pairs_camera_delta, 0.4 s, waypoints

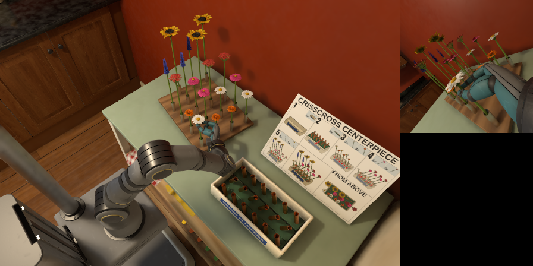R 0 -35 1081, -78 -39 49, 61 -62 49, 0, tips 13 30 104, 13 48 106, 5 37 62. Base. Camera 1017, -1 -58 -81

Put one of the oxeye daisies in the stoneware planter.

position x=+0 y=-6 z=-6 rotation rx=-0.6 ry=+0.0 rz=+0.1 thumb thumb_x=+0 thumb_y=+3 thumb_z=-1 index index_x=+0 index_y=-4 index_z=-1 middle middle_x=+1 middle_y=+0 middle_z=-1 | base forward=+0 left=+0 turn_left=+0.0
